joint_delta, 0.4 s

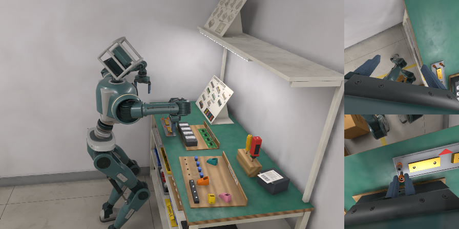R joints 97 24 -109 107 -88 73 92, 400 -54 48, 0 0 -100, 17 99 0, 16. L joints 144 96 -125 127 -83 108 -101, 299 398 183, 1 0 -100, 72 -70 1, 110. Torso joints 339. Base. Camera -267 -1709 997, 33 84 -42, 94 -35 5

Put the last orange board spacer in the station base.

R475494484491472480505495 B500500500
